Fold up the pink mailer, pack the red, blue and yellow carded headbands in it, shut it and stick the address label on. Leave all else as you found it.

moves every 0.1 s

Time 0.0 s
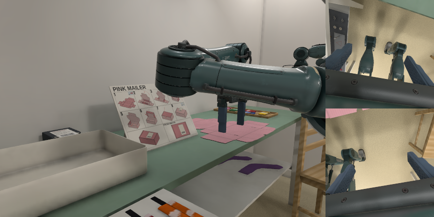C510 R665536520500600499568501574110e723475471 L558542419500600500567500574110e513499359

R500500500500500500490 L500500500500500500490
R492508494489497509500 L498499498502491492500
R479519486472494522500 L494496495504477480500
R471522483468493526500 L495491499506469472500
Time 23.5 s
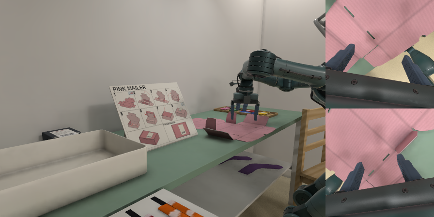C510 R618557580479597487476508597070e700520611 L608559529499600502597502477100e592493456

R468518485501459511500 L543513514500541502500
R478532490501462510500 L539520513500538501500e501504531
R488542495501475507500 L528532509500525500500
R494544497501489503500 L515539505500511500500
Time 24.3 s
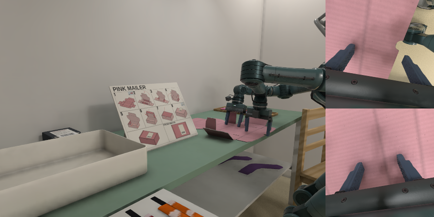C510 R607579575476594475429500570070e694531604 L625579535497600502571504430100e591501472

R501519500
R501519500501500499500
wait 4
L498501501
hold
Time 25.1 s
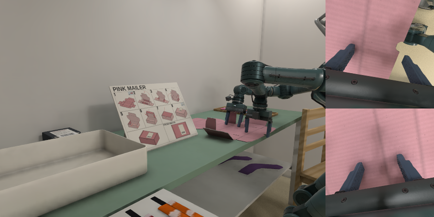C510 R607579575475593474429500570070e694531604 L625580535497600503571504430100e591502472

hold
L495501505
L492500510
L491500511
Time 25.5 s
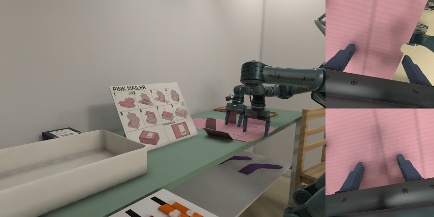C510 R607579575475593474429500570070e694531604 L623580537497600503572504430100e592502473

L491501509
L493501506
hold
hold
L494499506
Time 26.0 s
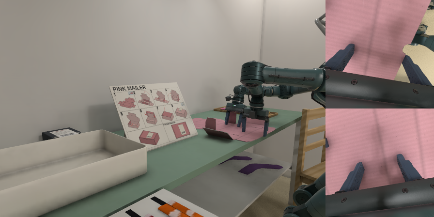C510 R607579575475593475429500570070e694531604 L623580538498600501571503430101e592502473

L494497506502499501500
L494493506503499502500
L493489507505499504500
L493485508508499507500
